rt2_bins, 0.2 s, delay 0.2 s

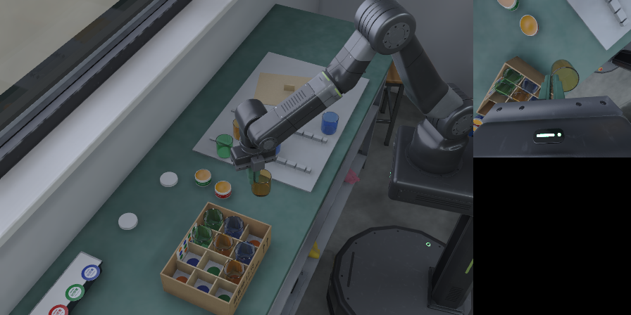R 544 269 985, -1 -1 -100, -82 -58 1, 4. Base. Camera 310 1194 2066, 20 -66 -72, -96 -28 -1

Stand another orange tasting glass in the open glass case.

0 124 163 127 128 128 128 255 128 128 128
